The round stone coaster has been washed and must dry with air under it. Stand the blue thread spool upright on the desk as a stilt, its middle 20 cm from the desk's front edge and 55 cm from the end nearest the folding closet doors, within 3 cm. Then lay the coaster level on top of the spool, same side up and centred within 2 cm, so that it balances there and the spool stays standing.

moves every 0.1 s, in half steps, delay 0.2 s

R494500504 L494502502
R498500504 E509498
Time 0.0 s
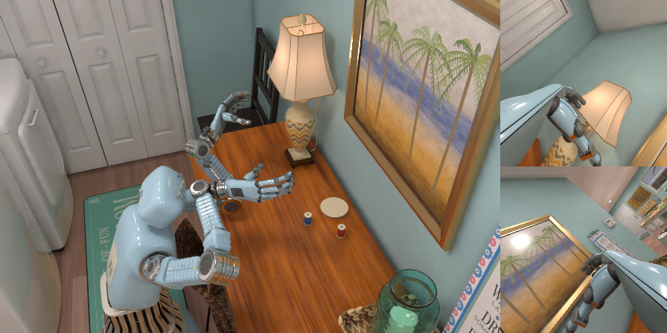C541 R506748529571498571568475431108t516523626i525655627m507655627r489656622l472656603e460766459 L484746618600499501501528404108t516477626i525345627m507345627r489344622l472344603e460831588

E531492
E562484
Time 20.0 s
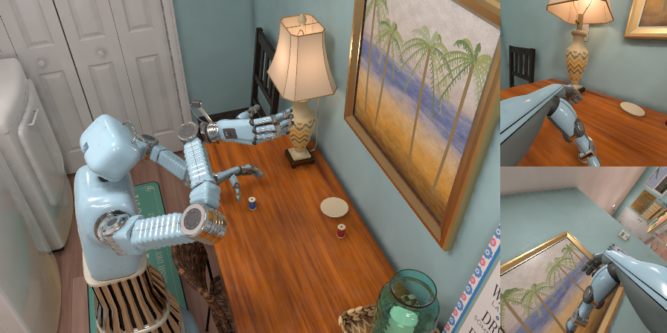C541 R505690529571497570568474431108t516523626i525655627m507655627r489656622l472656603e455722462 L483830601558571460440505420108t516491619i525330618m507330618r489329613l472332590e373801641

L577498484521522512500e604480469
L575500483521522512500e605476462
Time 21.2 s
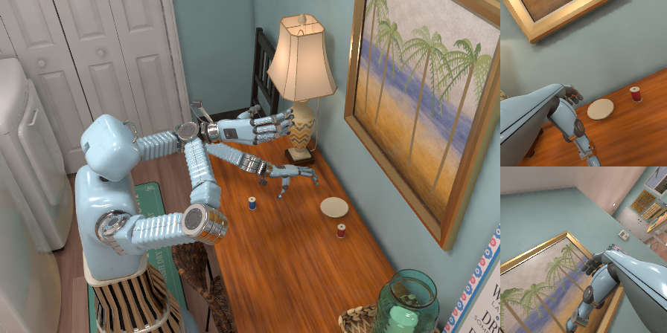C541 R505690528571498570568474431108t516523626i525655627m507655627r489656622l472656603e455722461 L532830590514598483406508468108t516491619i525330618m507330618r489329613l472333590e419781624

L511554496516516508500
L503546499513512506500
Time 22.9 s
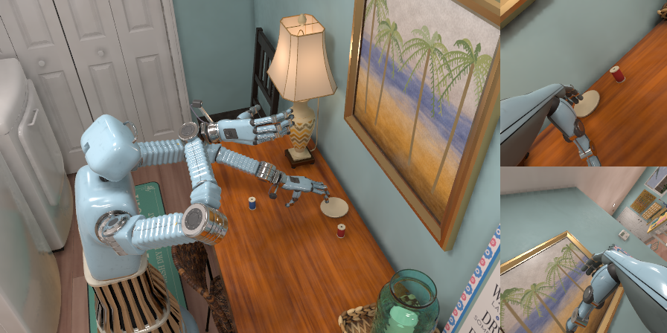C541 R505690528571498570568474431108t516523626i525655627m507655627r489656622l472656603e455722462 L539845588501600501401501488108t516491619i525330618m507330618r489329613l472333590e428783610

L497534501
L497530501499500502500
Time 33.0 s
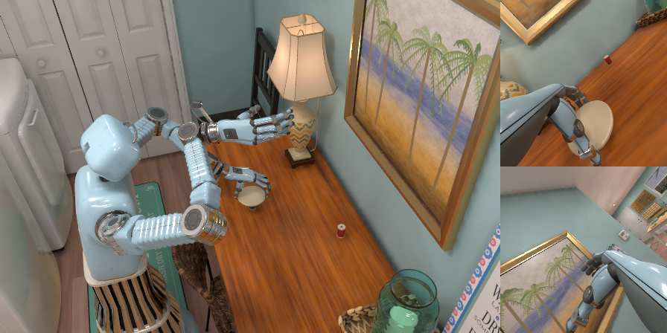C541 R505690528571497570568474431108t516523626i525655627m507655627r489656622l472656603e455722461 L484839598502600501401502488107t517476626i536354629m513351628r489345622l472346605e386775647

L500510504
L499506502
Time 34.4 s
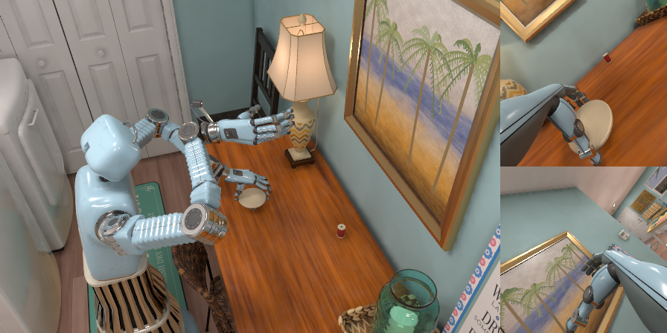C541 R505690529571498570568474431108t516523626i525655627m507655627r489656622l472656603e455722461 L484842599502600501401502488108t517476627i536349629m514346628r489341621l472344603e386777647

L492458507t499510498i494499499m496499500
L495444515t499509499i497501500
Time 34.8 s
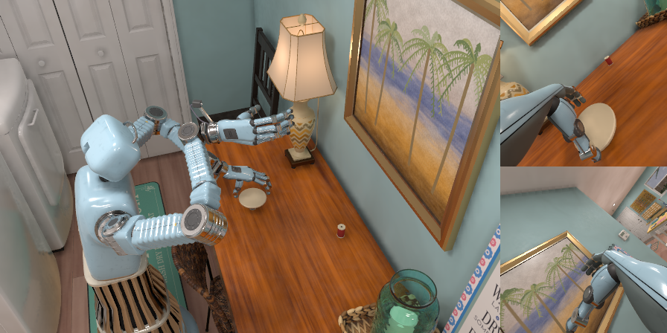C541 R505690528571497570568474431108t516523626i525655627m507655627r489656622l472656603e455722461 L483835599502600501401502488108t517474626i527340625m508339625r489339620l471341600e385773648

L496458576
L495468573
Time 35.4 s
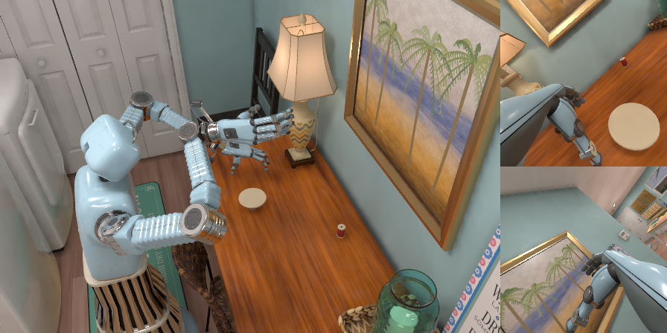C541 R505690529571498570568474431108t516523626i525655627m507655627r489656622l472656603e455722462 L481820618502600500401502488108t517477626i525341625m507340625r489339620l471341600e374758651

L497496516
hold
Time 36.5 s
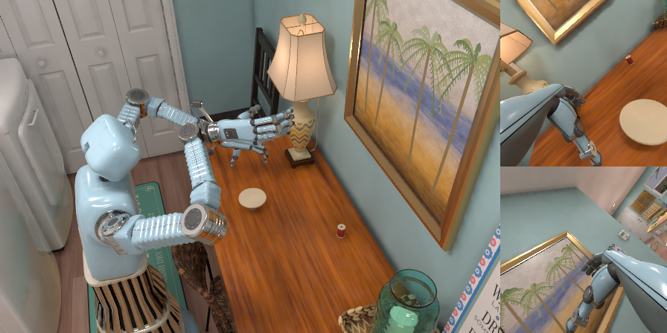C541 R505690529571498570568474431108t516523626i525655627m507655627r489656622l472656603e455722461 L481817624502600501401502488108t517477626i525341625m507340625r489339620l471341600e371756652

hold
hold
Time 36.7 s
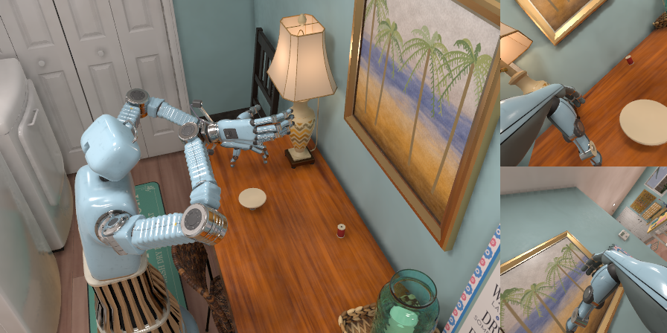C541 R505690528571498570568474431108t516523626i525655627m507655627r489656622l472656603e455722461 L481817624502600501401502488108t517477626i525341625m507340625r489339620l471341600e371755652

hold
hold
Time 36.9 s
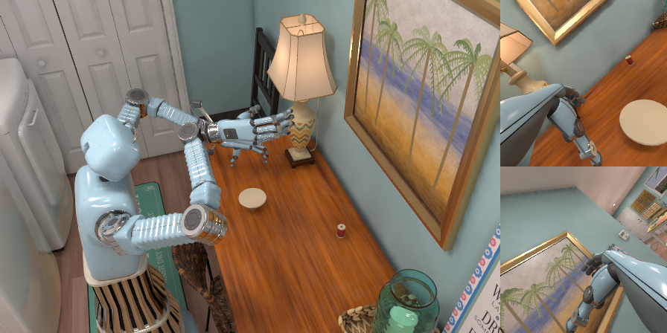C541 R505690528571498570568474431108t516523626i525655627m507655627r489656622l472656603e455722461 L481817624502600501401502488108t517477626i525341625m507340625r489339620l471341600e371755652

hold
hold
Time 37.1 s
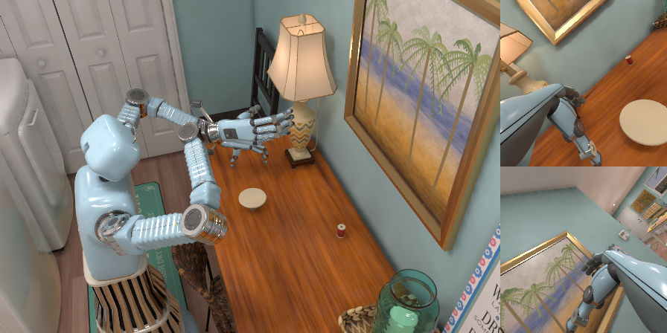C541 R505690528571498570568474431108t516523626i525655627m507655627r489656622l472656603e455722461 L481817624502600501401502488108t517477626i525341625m507340625r489339620l471341600e371755652

hold
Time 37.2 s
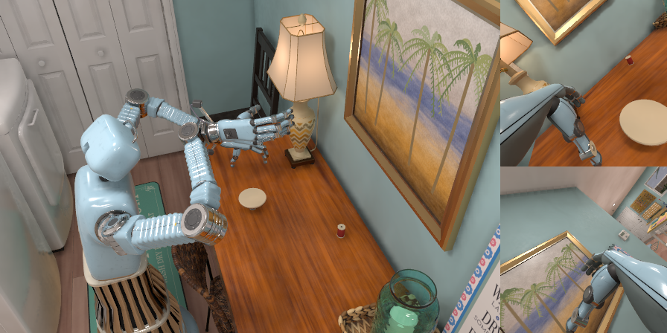C541 R505690528571498570568474431108t516523626i525655627m507655627r489656622l472656603e455722461 L481817624502600501401502488108t517477626i525341625m507340625r489339620l471341600e371755652

hold
hold
hold
hold
hold
hold
hold
hold
hold
hold
hold
hold
hold
hold
hold
hold
hold
hold
hold
hold
hold
hold
hold
hold
hold
hold
hold
hold
hold
hold
hold
hold
hold
hold
hold
hold
hold
hold
hold
hold
hold
hold
hold
hold
hold
hold
hold
Lt499504499
hold
hold
hold
Lt500501499
Lt500501500
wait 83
done
